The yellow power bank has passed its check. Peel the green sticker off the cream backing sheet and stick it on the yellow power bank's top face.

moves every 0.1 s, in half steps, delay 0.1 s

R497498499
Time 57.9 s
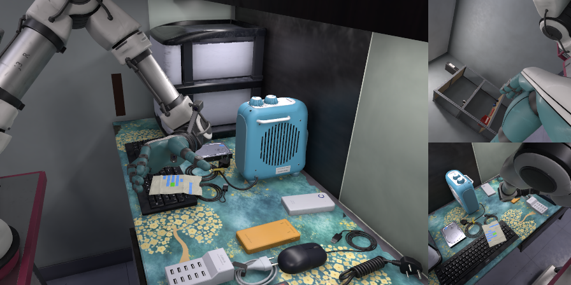C526 R481570379538495408408491462096t515488623i521606624m504606625r487607622e427505439

Rm500498500
Ri498500500m500481499r500489501
R498496501i496500500m500456485r500458494
Ri495500500m502445462r502437467
Rm502459456r503449447
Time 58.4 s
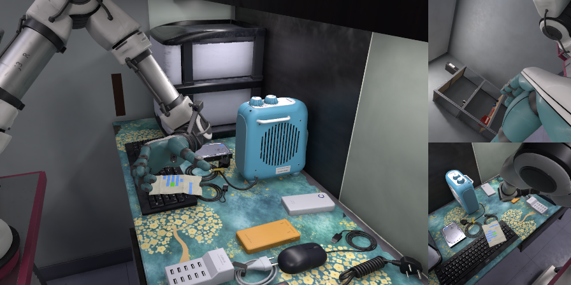C526 R481570379538495408408491462086t515488623i518605624m504572617r487577620e427505439

Ri498500500m502482469r502478457
Rr501496479
Rm500499494r500499493
Rt500501500i500499500m500500495r500500495
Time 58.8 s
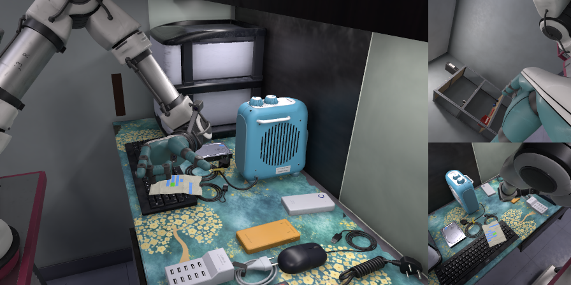C526 R481570379538495408408491462072t515488623i516605624m506543579r490540571e427505439

R498500505504504498500t500512501i500489501
R497504512508510494500t500514501i500488501
R498510523515516489500t500513499i499485495
R497512532520522486500t500511493i500486488
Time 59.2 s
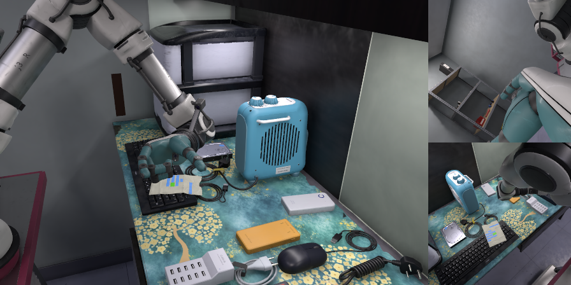C526 R481571381534498406406495466054t515500624i516594625m506544574r490540566e428505439

R497514537524526484500t501513485i501487483
R498514538524526484500t500511485i501490488
R498514538524526484500t500505491i500497494
R498514538524526484500t500503495i500498498
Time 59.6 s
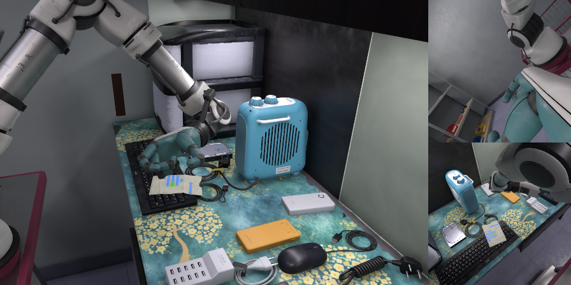C526 R480576389517511402402510484030t516515610i516577608m506544574r490540566e430505437

R497514541525528484500t500503498i500499500
R497514541525526484500
R497514541525526484500e508500494
R497514541524526484500
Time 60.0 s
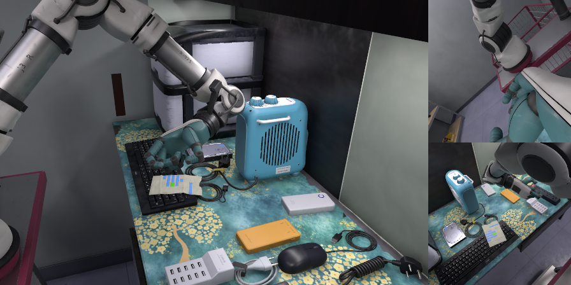C526 R479580397501528404403522506027t516518607i516575608m506544574r490540566e432505435

R495514542524526484500
R495514542524526484500
R494514545525528484500
R494514545525528484500
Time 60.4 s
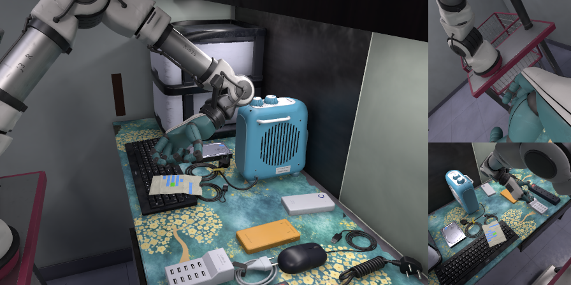C526 R478584407487544411409530528027t516518607i516575608m506544574r490540566e433504433

R495514542524526484500
R494516545525526484500
R493518547525526484500e495490489
R493516547525526484500e493490490
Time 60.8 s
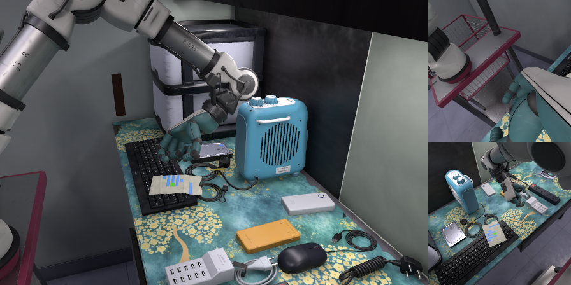C526 R477589417477561424420533551027t516518607i516575608m506544574r490540566e434502429

R493516547524526484500e492488488
R493518545524526484500e492484484
R493520545525528484500e491484485
R493520547525528484500
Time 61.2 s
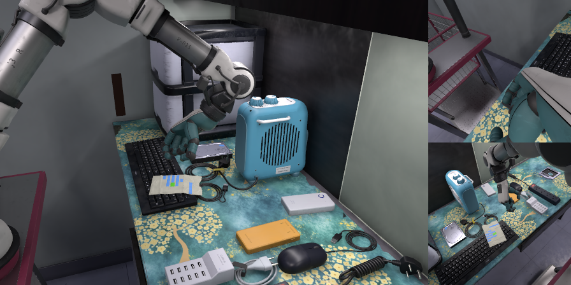C526 R476593428472575441435531570027t516518607i516575608m506544574r490540566e432499427

R492522548525526484500
R492522548525526484500
R492524548525526484500
R490528549525526484500
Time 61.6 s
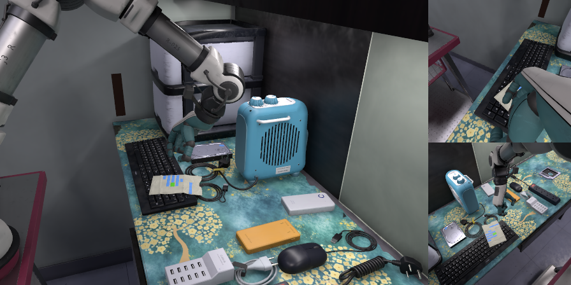C526 R475599439472588461454523586027t516518607i516575608m506544574r490540566e429495424

R489530547525526484500
R491532546525526484500e490490493
R492536548525526484500
R491542546525526484500
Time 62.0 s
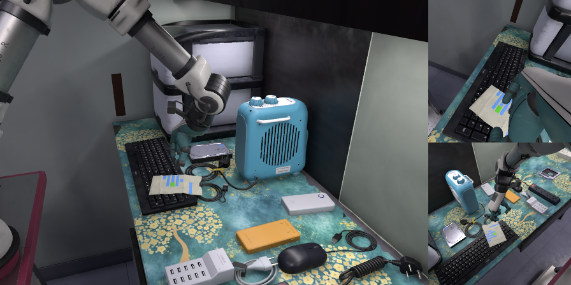C526 R474607450477596482473511596027t516518607i516575608m506544574r490540566e426492421

R490544540520522486500
R491544533515518489500
R494538525508510494500
R496530515
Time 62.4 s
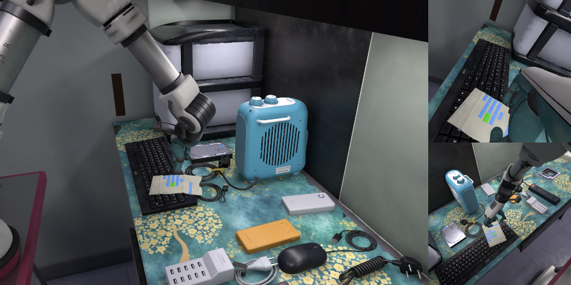C526 R473616458484599498489501599027t516518607i516575608m506544574r490540566e427493421

R497518508502500499500
R497508504
hold
hold
